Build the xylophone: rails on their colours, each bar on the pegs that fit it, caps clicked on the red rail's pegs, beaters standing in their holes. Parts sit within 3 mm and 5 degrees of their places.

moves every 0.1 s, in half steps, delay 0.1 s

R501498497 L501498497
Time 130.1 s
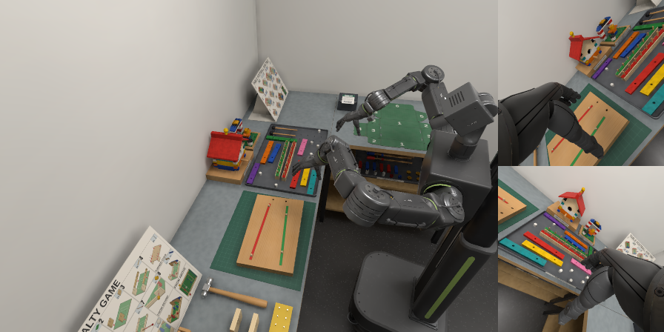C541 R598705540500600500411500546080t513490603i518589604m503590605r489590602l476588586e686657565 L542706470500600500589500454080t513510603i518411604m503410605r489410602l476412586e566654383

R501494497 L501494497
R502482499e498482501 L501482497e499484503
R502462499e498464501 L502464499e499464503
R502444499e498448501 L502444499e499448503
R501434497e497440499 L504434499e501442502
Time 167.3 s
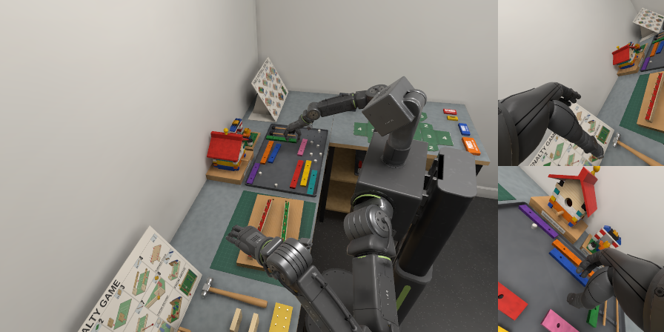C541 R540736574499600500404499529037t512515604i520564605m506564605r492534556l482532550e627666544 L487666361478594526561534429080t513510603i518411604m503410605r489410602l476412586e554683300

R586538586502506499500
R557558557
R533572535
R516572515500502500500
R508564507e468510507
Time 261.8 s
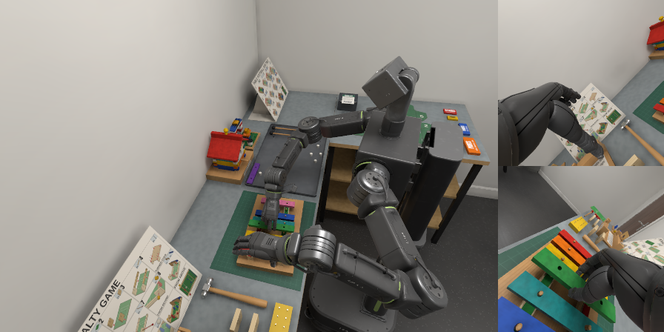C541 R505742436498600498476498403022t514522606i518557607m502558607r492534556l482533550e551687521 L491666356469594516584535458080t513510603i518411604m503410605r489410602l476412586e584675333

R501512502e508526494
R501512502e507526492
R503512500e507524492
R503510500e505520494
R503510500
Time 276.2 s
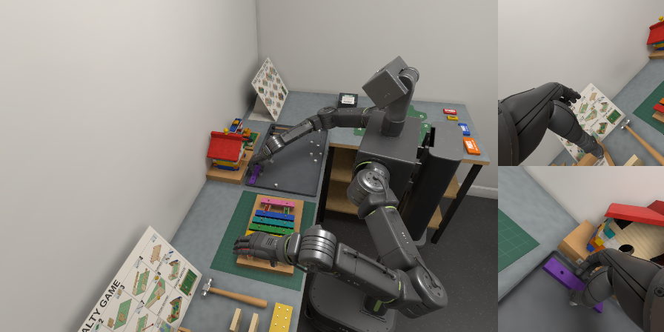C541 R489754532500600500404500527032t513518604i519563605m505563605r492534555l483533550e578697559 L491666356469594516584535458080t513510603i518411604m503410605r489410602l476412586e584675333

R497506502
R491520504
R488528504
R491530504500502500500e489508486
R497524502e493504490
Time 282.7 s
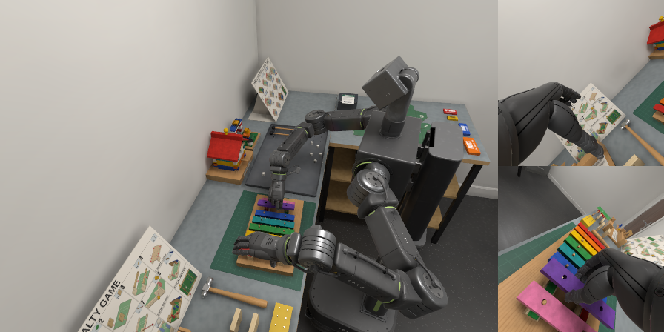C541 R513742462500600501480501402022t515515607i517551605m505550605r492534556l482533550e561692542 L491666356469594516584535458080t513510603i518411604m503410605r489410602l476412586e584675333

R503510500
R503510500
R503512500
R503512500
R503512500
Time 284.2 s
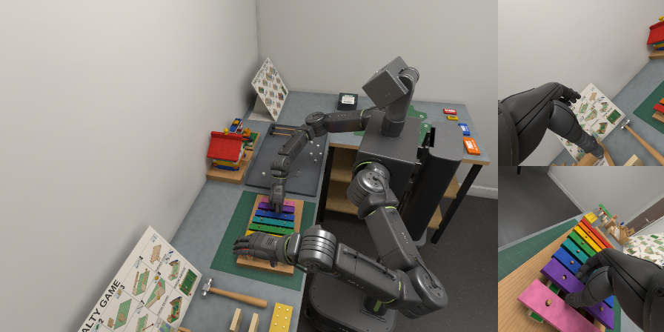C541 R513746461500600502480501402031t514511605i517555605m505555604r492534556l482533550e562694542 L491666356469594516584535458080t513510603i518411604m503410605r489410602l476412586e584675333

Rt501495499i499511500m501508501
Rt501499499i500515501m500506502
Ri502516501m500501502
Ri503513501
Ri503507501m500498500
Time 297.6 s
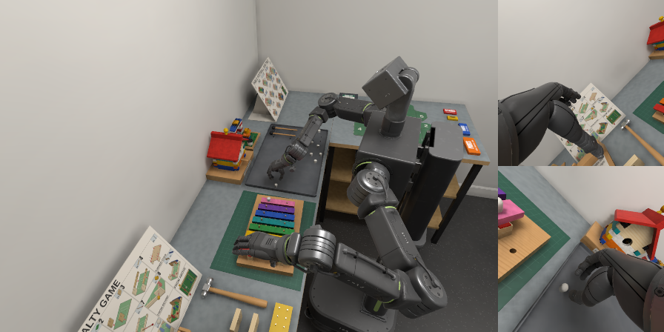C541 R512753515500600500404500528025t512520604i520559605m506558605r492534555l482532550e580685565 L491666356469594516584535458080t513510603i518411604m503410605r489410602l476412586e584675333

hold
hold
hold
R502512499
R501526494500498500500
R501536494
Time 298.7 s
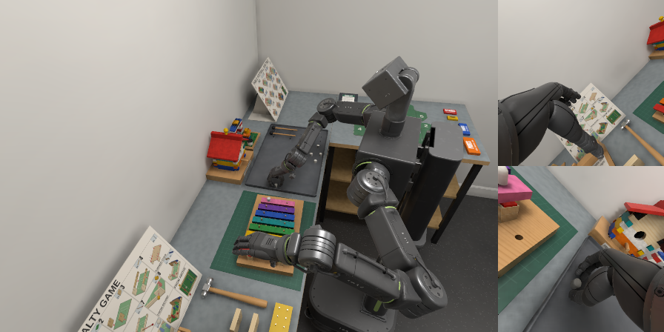C541 R512761514500600500404500527025t512520604i520559605m506558605r492534555l482532550e579690563 L491666356469594516584535458080t513510603i518411604m503410605r489410602l476412586e584675333

hold
Rt500505500i500496500m500495500
hold
Ri500495500m500494500
Rt500504500i500495500m500494500
Rt500504500i500495500m500494500
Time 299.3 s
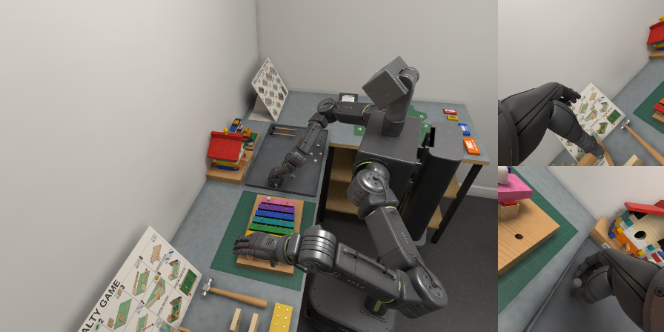C541 R512761514500600500404500527016t512525604i520554605m506553606r492534555l482532550e579690563 L491666356469594516584535458080t513510603i518411604m503410605r489410602l476412586e584675333

Rt500504500i500495500m500494500
Rt500499500i500495500m500499499
hold
Rt501506498i499499499m499496498
Rt501512497i499499499m499494498r500500498l500500498
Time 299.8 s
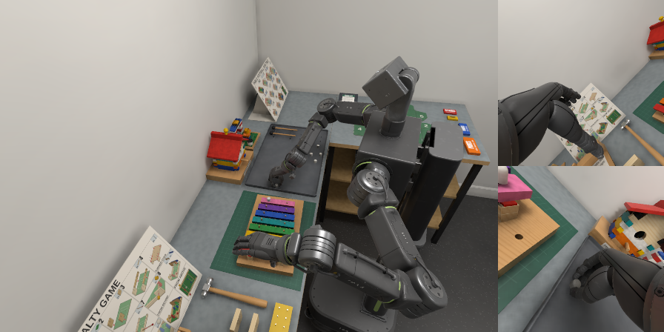C541 R512761514500600500404500527011t512525605i520549606m505549605r492534555l482532550e579690563 L491666356469594516584535458080t513510603i518411604m503410605r489410602l476412586e584675333

Rt501508498i500500499m500496499l501500498
Rt501507498i500498499r500500497
Ri500497499l501500498
Rt500507498r500500498l500500498
Rr500500498
Ri499497499m499496498l500501498
R503496500r500501498
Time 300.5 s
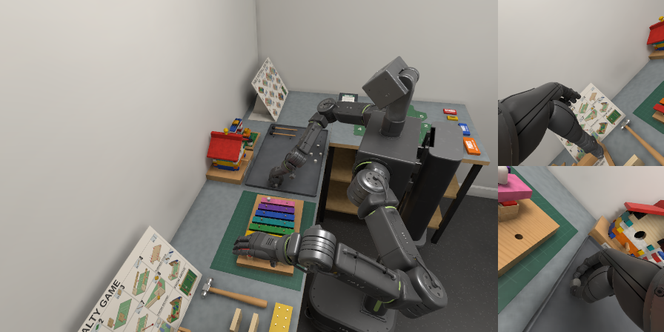C541 R512761514500600500404500527009t513527604i520550605m506548605r492533551l482532546e579690563 L491666356469594516584535458080t513510603i518411604m503410605r489410602l476412586e584675333

R503478500t500508498
R501454502l500501499
R501426502i499496499r499501499e499458513
R500406497e499446516
R498398484500496500500e490444507
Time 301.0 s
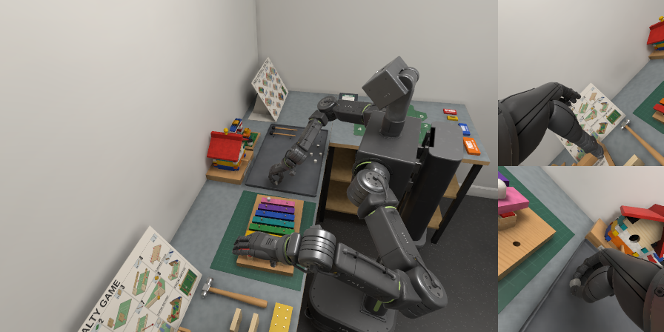C541 R512753514500600500404500527009t513527604i520550605m505548605r492535549l482534545e580684565 L491666356469594516584535458080t513510603i518411604m503410605r489410602l476412586e584675333

R493402463500492500500t500509498m500495499r500501499l500501499e476446495
R482418429500486500500m500495498r500501498e451454471
R474440395500480500500l500501499e424454441
R467464368500476500500l500500499e411464419
R463482356500474500500e410480405
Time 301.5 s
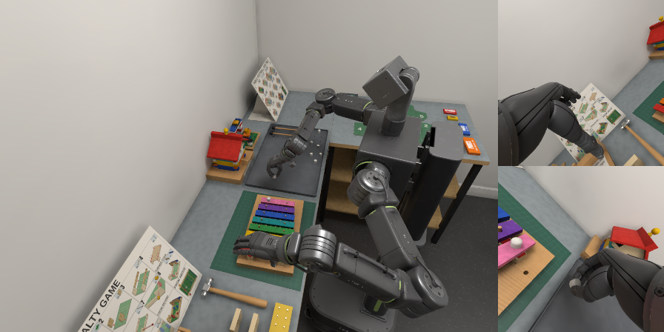C541 R509736501500600500402500519008t512528605i520550605m505547605r492536547l482535543e569674558 L491666356469594516584535458080t513510603i518411604m503410605r489410602l476412586e584674333

R464496353500472500500e420498402
R467502361498472501500e431506399
R473510383498478501500
R479516411498484501500
R487524445498490501500
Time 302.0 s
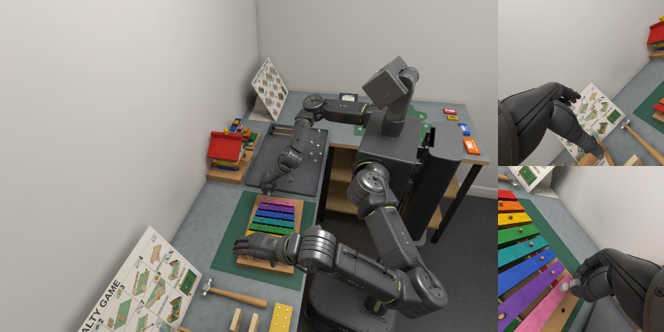C541 R501736473500600501400500501008t512528605i520550605m505547605r492536547l482535543e555675539 L491666356469594516584535458080t513510603i518411604m503410605r489410602l476412586e584675333

R493528470498494501500
R499524488
hold
hold
hold
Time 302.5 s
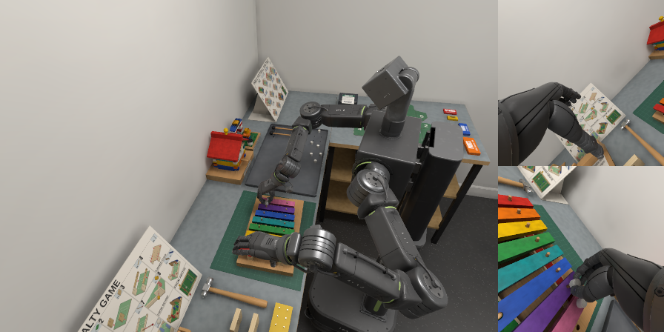C541 R499740467500600500400500498008t512528605i520550605m505547605r492536547l482535543e554678535 L491666356469594516584535458080t513510603i518411604m503410605r489410602l476412586e584675333

hold
hold
R503502500502500499500
R501506502
R500508500503500498500
R503510500t499509497
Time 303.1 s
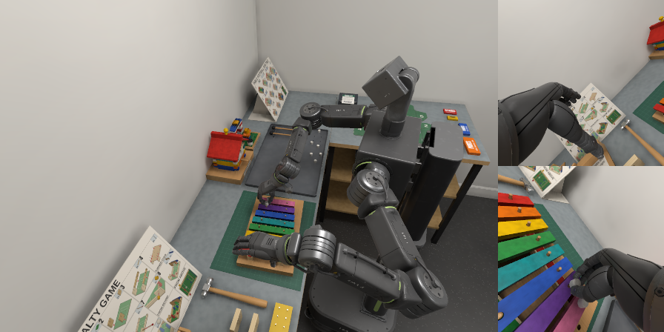C541 R499741467501600501400501498008t512528605i520550605m505547605r492536547l482535543e554678535 L491666356469594516584535458080t513510603i518411604m503410605r489410602l476412586e584675333

R503510500
R503510500
R503508500
R503508500
R503506500
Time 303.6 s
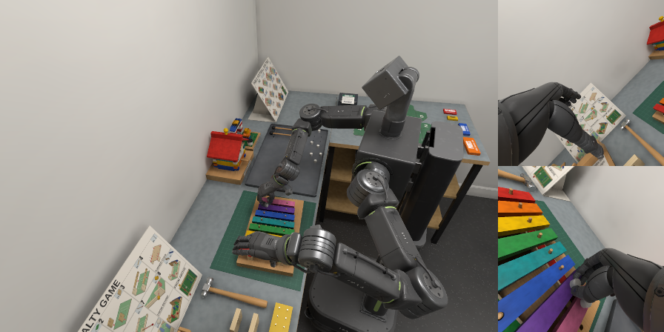C541 R499744467501600502400501498008t511528604i520550605m505548605r492536547l482535543e553679534 L491666356469594516584535458080t513510603i518411604m503410605r489410602l476412586e584675333

hold
hold
hold
Rt499496500i500502500m500502500
Rm501502500
Rt500496500i499502500m501502500
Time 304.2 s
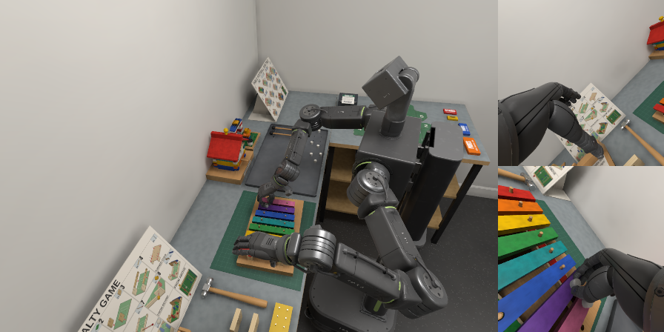C541 R499744467501600502400501498009t511527604i520550605m505548605r492536547l482535543e553680534 L491666356469594516584535458080t513510603i518411604m503410605r489410602l476412586e584675333

Rt500495500i500502500m501502500
Rt499496500i500502500m500502500
Rt499498500m500502500
Ri501502500m500502500
Ri500502500m499502500
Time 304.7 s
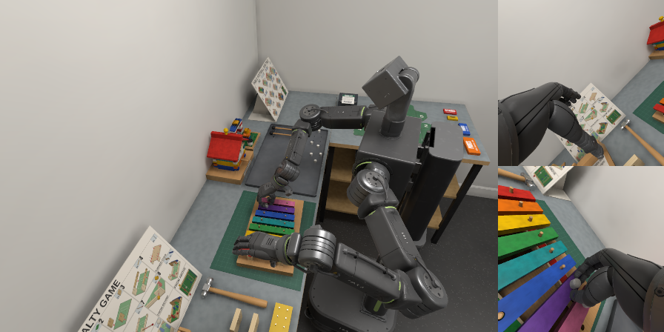C541 R499744467501600502400501498019t510521604i519554605m506552605r492536547l482535543e553680534 L491666356469594516584535458080t513510603i518411604m503410605r489410602l476412586e584675333

Ri499502500m499502500
Ri499503500m499502500
Rm499502500
Ri499502500m499502500
Rm499502500
Rm499502500
R503484500t503499500i502501500m501503500r500498508l501498507
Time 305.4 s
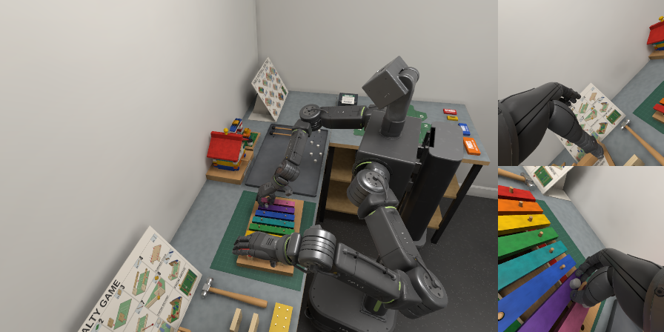C541 R499744467501600502400501498023t510521604i518558605m504556605r492536547l482535543e553680534 L491666356469594516584535458080t513510603i518411604m503410605r489410602l476412586e584675333

R503462500i502501500
R513450525498496501500t502499500e509462533
R535456564498490501500r500500502
R556470606500484500500r500500501
R570482632500478500500
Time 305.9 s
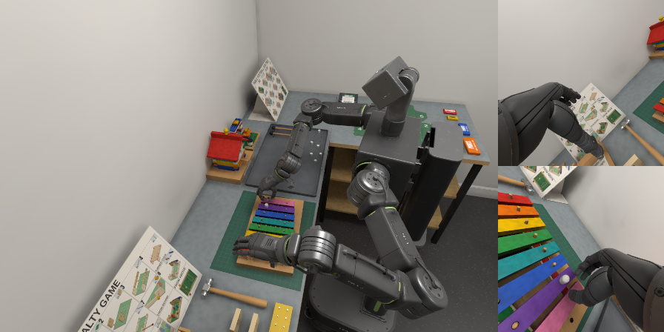C541 R502737473501600501400501494025t513520604i520559605m505559605r492534555l482533550e555675539 L491667356469594516584535458080t513510603i518411604m503410605r489410602l476412586e584675333

R578490646500476500500e607468635
R582492651500476500500
R583494653499476498500
R583494653499476498500e652468604
R583496653499474498500e660464586 Le503492500
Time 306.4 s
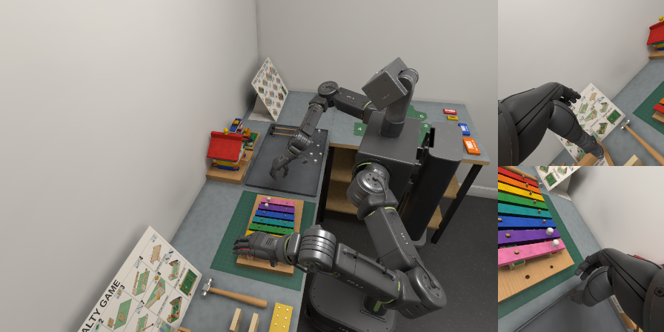C541 R519735506500600501403500476025t513520604i520559605m505559605r492534555l482533550e584668570 L491666356469594516584535458080t513510603i518411604m503410605r489410602l476412586e584675333

R584496654499474498500e663464566
R584498654500476500500e663466549
R581498654498476501500e661482533
R580500652498476501500e652498517
R580502652498476501500e641514506
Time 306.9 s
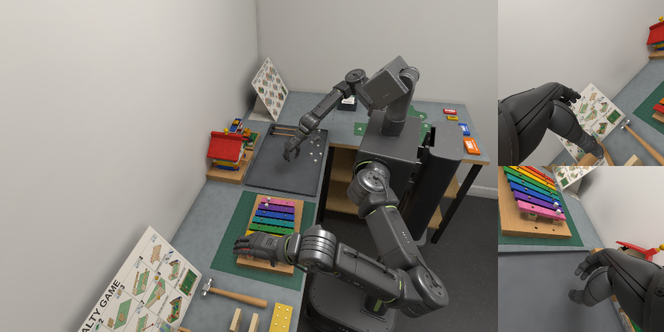C541 R535735535500600501408500460025t513520604i520559605m505559605r492534555l482533550e611663580 L491666356469594516584535458080t513510603i518411604m503410605r489410602l476412586e585674333

R581504654500476500500
R582506655500474500500
R581506654500474500500
R581506654498474501500
R581506654498476501500
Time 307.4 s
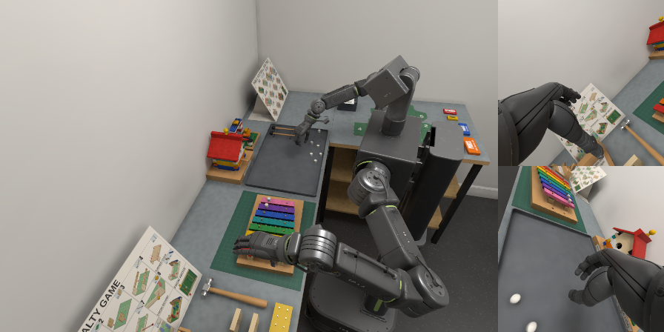C541 R551736566500600501417500445025t513520604i520559605m505559605r492534555l482533550e637667579 L491666356469594516584535458080t513510603i518411604m503410605r489410602l476412586e585674333

R580506652500476500500
R572516638500478500500
R560532615500480500500
R543552582500486500500
R528568551
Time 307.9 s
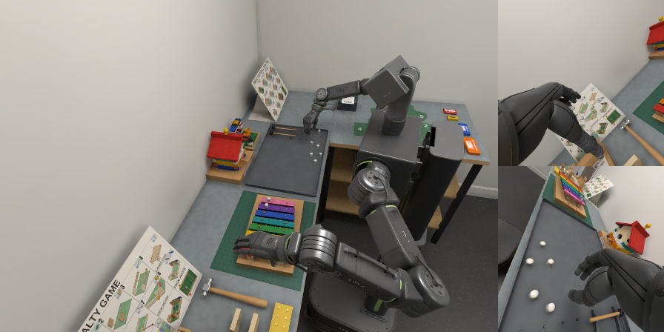C541 R566740595499600499426499432025t513520604i520559605m505559605r492534555l482533550e641669578 L491666356469594516584535458080t513510603i518411604m503410605r489410602l476412586e585674333

R515574527502496499500
R508572511
R502554503
R502532499
hold
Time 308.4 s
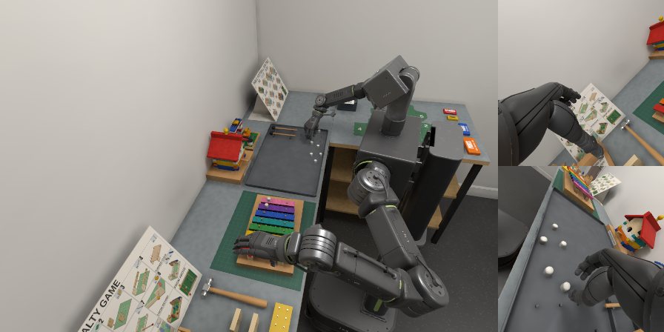C541 R568754599500600499428499430025t513520604i520559605m505559605r492534555l482533550e634673579 L491666356469594516584535458080t513510603i518411604m503410605r489410602l476412586e585674333

hold
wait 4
R500498497
hold
hold
hold
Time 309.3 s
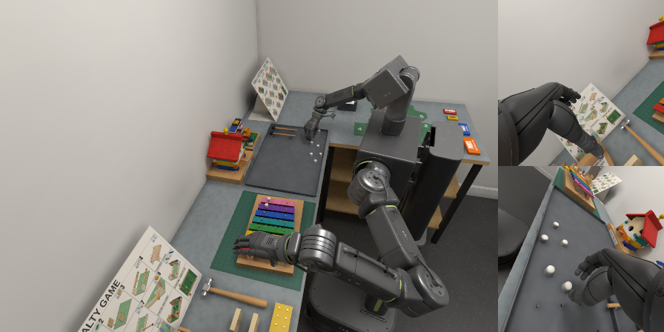C541 R568755599500600500428500430025t513520604i520559605m505559605r492534555l482533550e633673579 L491666356469594516584535458080t513510603i518411604m503410605r489410602l476412586e585674333

R503514498
R505528496
R505536496
R503536498
R504524499
R502512499
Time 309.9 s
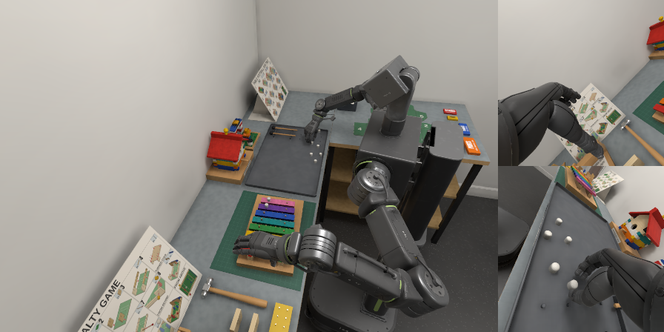C541 R569760599500600500428499430025t513520604i520559605m505559605r492534555l482533550e631675579 L491666356469594516584535458080t513510603i518411604m503410605r489410602l476412586e585674333

hold
R502500499
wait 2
Rt500505500i500495500m500495500
hold
Ri500495500m500495500
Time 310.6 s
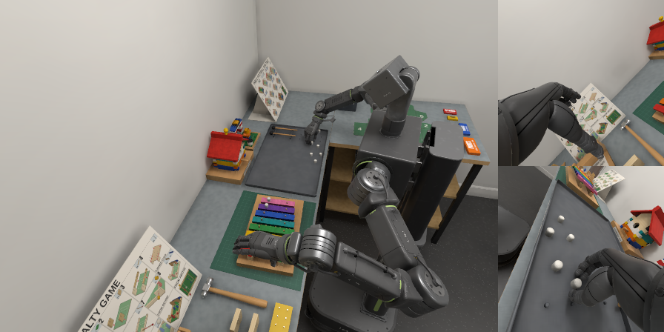C541 R569761599500600500428500430024t513521604i520558605m505558605r492534555l482533550e631676579 L491666356469594516584535458080t513510603i518411604m503410605r489410602l476412586e585674333

Rt500504500i500495500m500495500
Rt500504500i500495500m500495500
Rt500504500i500495500m500495500
Rt500502500i500494500m500495500
Ri500498499m500499499
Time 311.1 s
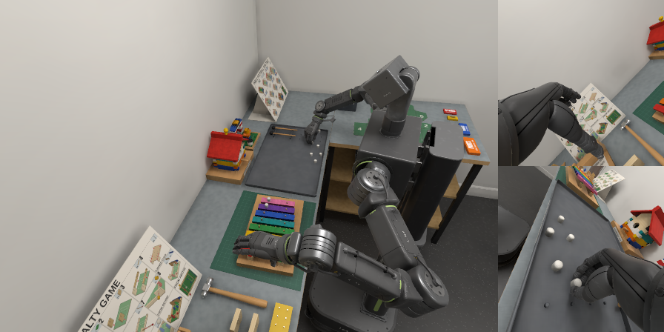C541 R569761599500600500428500430011t513527605i520550606m505550606r492534555l482533550e631676579 L491666356469594516584535458080t513510603i518411604m503410605r489410602l476412586e585674333

Rt501507498i499497499m500497498r500500499l500500499
Rt501511496i499497498r500500497l500500498
hold
Rt501510497i499495498m500495498l501500498
Rt500508498r500500498l501500498
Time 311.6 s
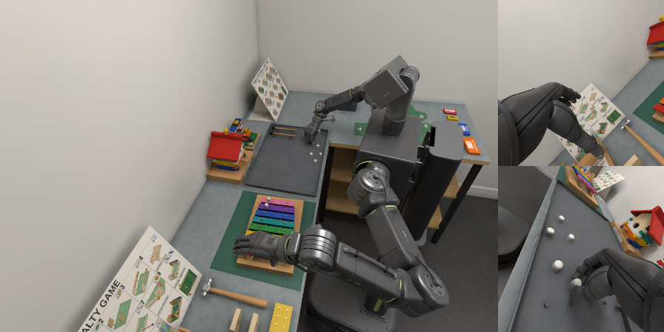C541 R569761599500600500428500430008t513528604i520550605m505550605r492534553l482533548e631676579 L491666356469594516584535458080t513510603i518411604m503410605r489410602l476412586e585674333

Rr500500498
Rr500500498l500500498
hold
R500494500t501510498r500500498l500500498
R500474500
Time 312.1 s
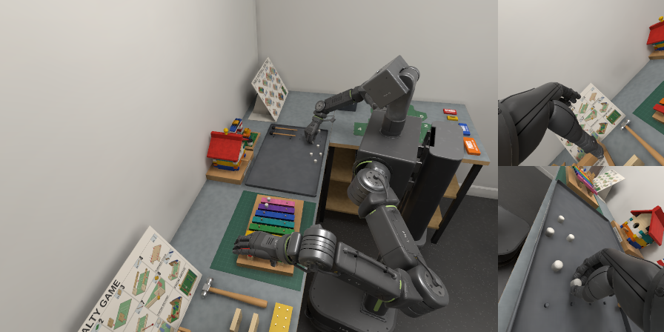C541 R569761599500600500428500430009t513528604i520549605m505549605r492533551l482533546e631676579 L491666356469594516584535458080t513510603i518411604m503410605r489410602l476412586e585674333

R502448499
R498420494t501510497r500501498l500501499
R492400486
R476396468500502500500
R460404445
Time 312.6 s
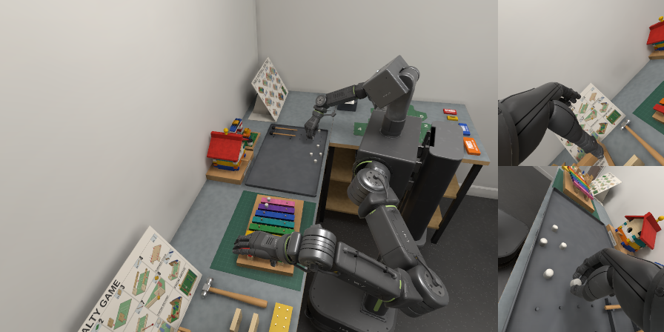C541 R568750598500600500428500430008t513528605i520549605m505549605r492534548l482534544e636672579 L491666356469594516584535458080t513510603i518411604m503410605r489410602l476412586e585674333

R434428414
R414454390e475484506 Le502500499
R399474373500502500500
R395484368
R395490364
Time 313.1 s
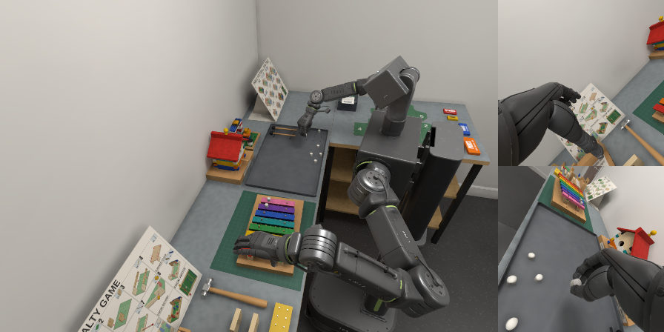C541 R552736578500600501427501431008t513528605i520549605m505549605r492534548l482534544e633668580 L491666356469594515584535458080t513510603i518411604m503410605r489410602l476412586e585674333

R393492362498502501500e403488507
R393492362e388484496 Le496506501
R393492362498502501500e378480490
R398494359498504501500e374478481
R409494353500506503500e371476471
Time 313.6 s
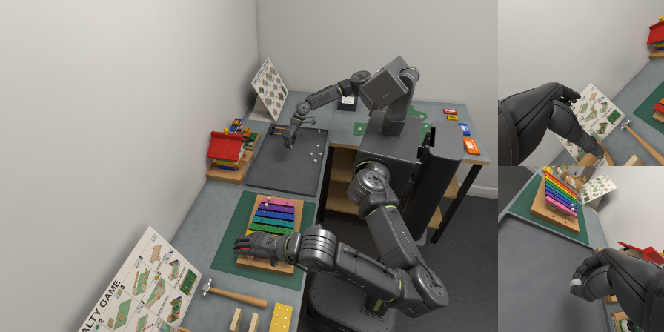C541 R531734553501600501426501432008t513528605i520549605m505549605r492534548l482534544e615665580 L491666356469594516584535458080t513510603i518411604m503410605r489410602l476412586e584675333

R428496345500508503500e377464461
R447496338500512503500
R467498331498516501500
R479498327498520501500
R479502327498522501500
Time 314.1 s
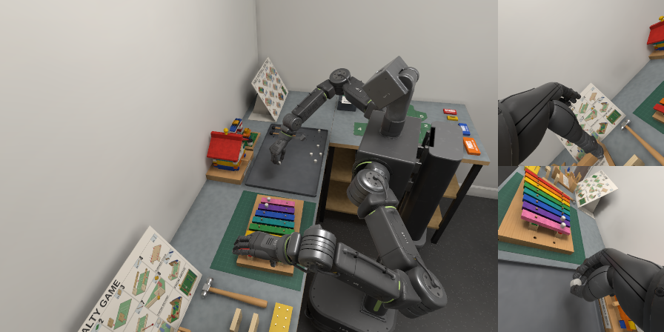C541 R515733517501600501421501438008t513528605i520549605m505549605r492534548l482534544e584656569 L491666356469594516584535458080t513510603i518411604m503410605r489410602l476412586e584675333

R469504329497526502500
R455506334497530502500
R444506337498534504500
R440506341500534503500e396548376
R440508348500534503500e407540364 Le500498500
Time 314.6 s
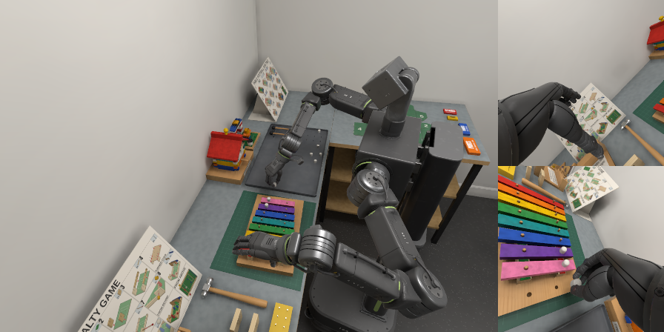C541 R508735485501600501412501452008t513528605i520549605m505549605r492534548l482534544e566662555 L491666356469594516584535458080t513510603i518411604m503410605r489410602l476412586e584675333

R448510369498530501500e429534376
R460514398498524501500i499496499m500496499r500501499l500501499e449532394
R474524435e472532431
R485528466500508503500e486542458
R496524488
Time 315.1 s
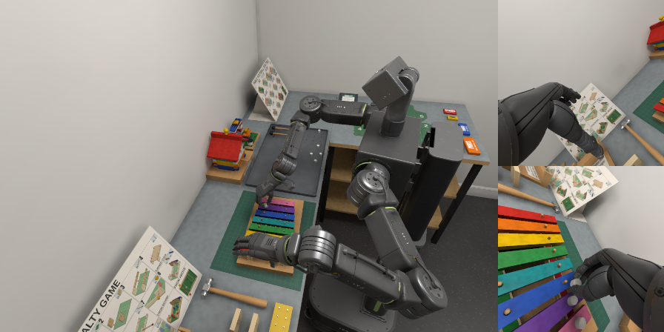C541 R497737459501600501405501470008t513528605i520550605m505550606r492535547l482535543e551669532 L491666356469594516584535458080t513510603i518411604m503410605r489410602l476412586e584675333

R500514497
R501506502
hold
hold
hold
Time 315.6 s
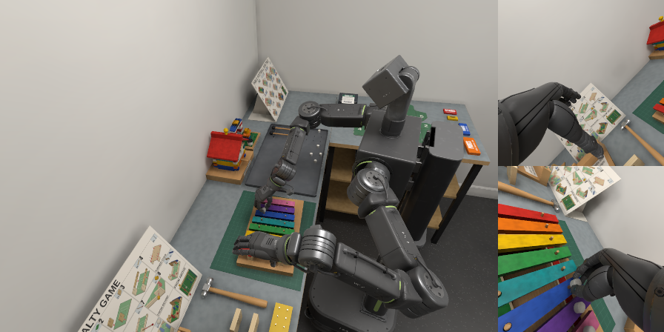C541 R496741458500600501404500471008t513528605i520550606m505550606r492535547l482535543e551674530 L491666356469594516584535458080t513510603i518411604m503410605r489410602l476412586e585674333

hold
hold
R502498503
R504498505
hold
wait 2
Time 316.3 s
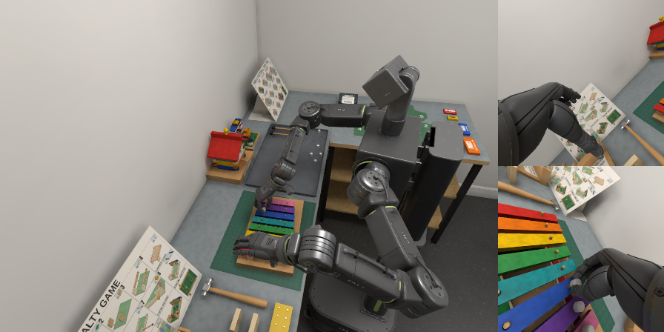C541 R496741458500600501404500471008t513529605i520550606m505550606r492535547l482535543e551674530 L491666356469594516584535458080t513510603i518411604m503410605r489410602l476412586e585674333

hold
R502500499
R503506498502500499500e499512496
R503508498e500524493
R503510498e501528494
R502508499e502526496
R503510500e502516499
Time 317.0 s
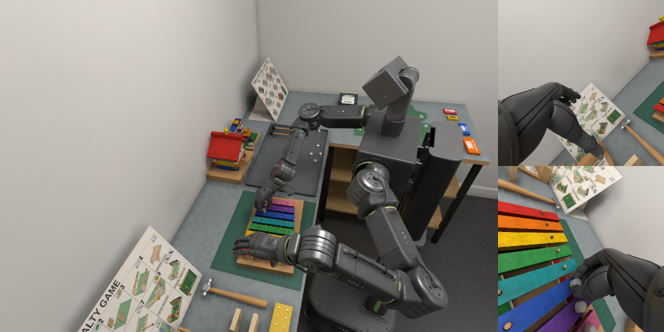C541 R496742458500600501404501471008t513529605i520550606m505550606r492535547l482535543e551677530 L491666356469594516584535458080t513510603i518411604m503410605r489410602l476412586e584675333

R504510502
R503510500
R503508500
hold
hold
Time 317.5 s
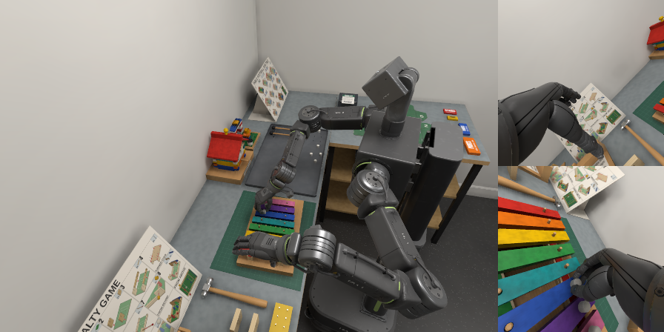C541 R496744458500600501404501471008t513528605i520550606m505550606r492535547l482535543e551679530 L491666356469594516584535458080t513510603i518411604m503410605r489410602l476412586e584675333

hold
Rt499496500i500502500m500502500r499501500
hold
Rt500497500i499502500m501502500
Rt500496500i500502500m501502500
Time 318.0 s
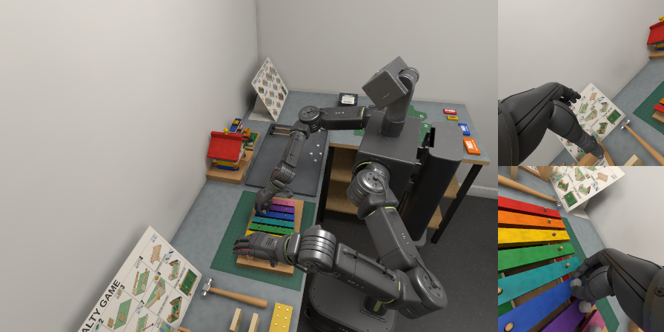C541 R496745458500600501404501471012t512526605i520551606m505551606r491536547l482535543e551679530 L491666356469594516584535458080t513510603i518411604m503410605r489410602l476412586e584675333

Rt499496500i500502500m501502500
Ri501502500m500502500
Ri500502500m499502500
Ri499502500m499502500
Ri499502500m499502500
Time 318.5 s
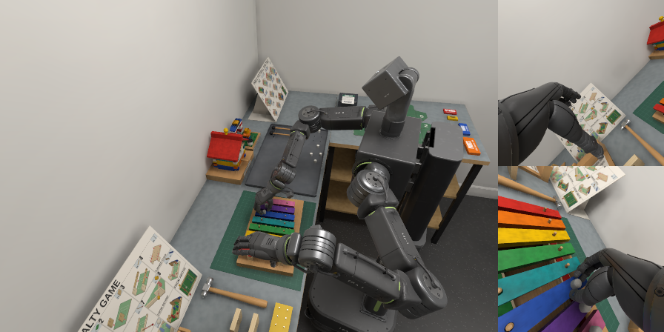C541 R496745458500600501404501471020t511521605i520554606m505555606r491536547l482535543e551679530 L491666356469594516584535458080t513510603i518411604m503410605r489410602l476412586e584675333

Ri499502500m499502500
Ri499502500m499502500
Ri499502500m499502500
hold
Ri499501500
R503486500t501499500i501501500m501501499r500498508l501498507
R503462500
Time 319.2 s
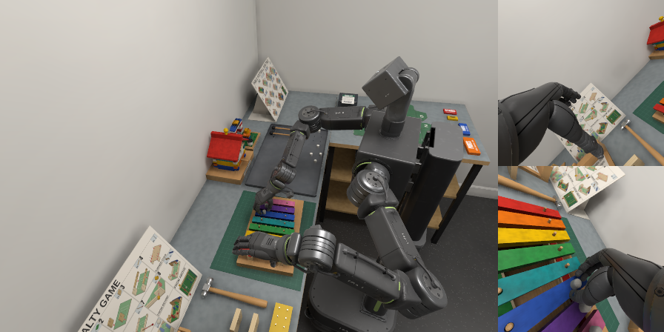C541 R496744458500600501404501471024t511521605i518558606m504558606r491535548l482535544e551679530 L491666356469594516584535458080t513510603i518411604m503410605r489410602l476412586e584675333

R512450523501498502500i502501500
R534456562500490500500r500499502l500499502
R552470604500482500500r500500501l500500501e550466608
R566482633500476500500e572468628
R574488647500474500500e591466634
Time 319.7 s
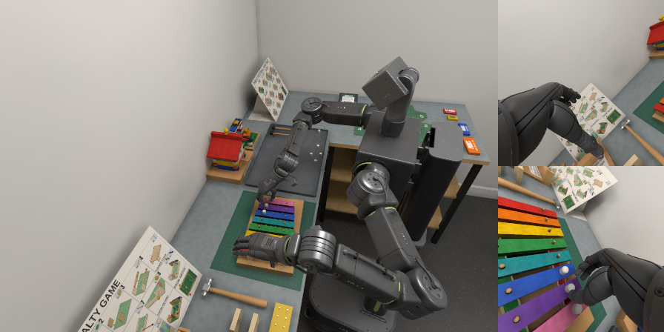C541 R501737468500600502406500465025t512520605i520559606m505559605r491534555l482533550e555674539 L491666356469594516584535458080t513510603i518411604m503410605r489410602l476412586e584675333

R577490652499472498500e609466631
R580492652499472498500e619460621
R582494651499472498500e630454605
R583496650499472498500
R583496650499472498500
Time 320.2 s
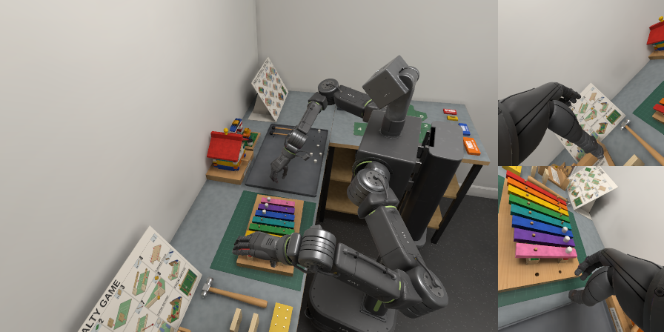C541 R517735500499600501415500447025t512520605i520559606m505559605r491534555l482533550e578667566 L491666356469594516584535458080t513510603i518411604m503410605r489410602l476412586e585675333

R585498649499474498500
R588500646499474498500
R590502645500474500500
R592504646500474500500
R594506644499472498500
